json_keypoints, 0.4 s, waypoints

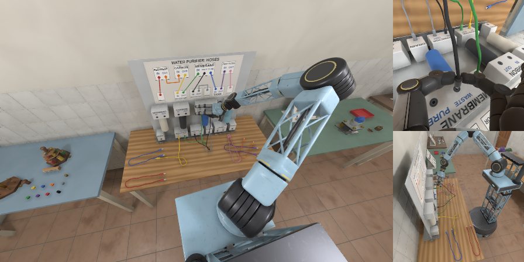R 750 -126 1145, 45 47 -76, 7 83 56, 6, tips 0 -17 156, 30 124 157, 0 13 158, -30 126 155. Base. Head -16 50. Camera 14 182 1891, 62 -18 -77, -28 -96 0
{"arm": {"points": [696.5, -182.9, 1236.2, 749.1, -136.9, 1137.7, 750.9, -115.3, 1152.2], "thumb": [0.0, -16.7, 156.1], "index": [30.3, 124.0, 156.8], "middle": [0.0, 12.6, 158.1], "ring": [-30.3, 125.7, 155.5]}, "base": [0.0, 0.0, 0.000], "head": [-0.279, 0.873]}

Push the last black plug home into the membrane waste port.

{"arm": {"points": [708.1, -187.6, 1235.6, 757.9, -136.5, 1138.5, 758.6, -119.9, 1149.7], "thumb": [0.0, -1.9, 148.4], "index": [30.3, 123.6, 156.9], "middle": [0.0, -13.2, 141.1], "ring": [-30.3, 125.8, 155.4]}}
